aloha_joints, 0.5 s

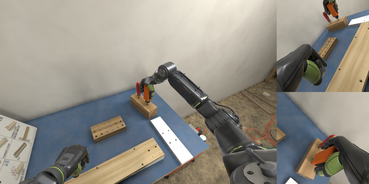R joints 45 44 -26 82 53 -73 1, 594 -349 966, 1 0 -100, 98 22 1, 60, tips 15 9 124, 21 84 125, 4 85 126, -12 85 122, -28 87 109. L joints 14 26 -39 135 17 -75 20, 380 35 938, 20 -16 -97, -79 55 -26, 0, tips 21 -44 80, 17 -48 124, 6 -44 75, -10 -40 66, -22 -38 59. Torso joints 467. Base. Camera 99 -41 1447, 69 -35 -63, -45 -89 0
[0.241, 0.451, -0.672, 2.363, 0.301, -1.315, 0.356, 0.00, 0.021, -0.044, 0.080, 0.017, -0.048, 0.124, 0.006, -0.044, 0.075, -0.010, -0.040, 0.066, -0.022, -0.038, 0.059, 0.785, 0.776, -0.461, 1.439, 0.922, -1.268, 0.019, 0.63, 0.015, 0.009, 0.124, 0.021, 0.084, 0.125, 0.004, 0.085, 0.126, -0.012, 0.085, 0.122, -0.028, 0.087, 0.109, 0.467, 0.000, 0.000, 0.000]

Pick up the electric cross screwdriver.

[0.241, 0.451, -0.672, 2.363, 0.301, -1.315, 0.356, 0.00, 0.021, -0.044, 0.081, 0.017, -0.048, 0.124, 0.006, -0.043, 0.075, -0.010, -0.040, 0.067, -0.022, -0.038, 0.060, 0.778, 0.775, -0.461, 1.436, 0.920, -1.259, 0.017, 0.52, 0.015, 0.014, 0.124, 0.021, 0.079, 0.125, 0.004, 0.080, 0.126, -0.012, 0.080, 0.122, -0.028, 0.082, 0.109, 0.467, 0.000, 0.000, 0.000]
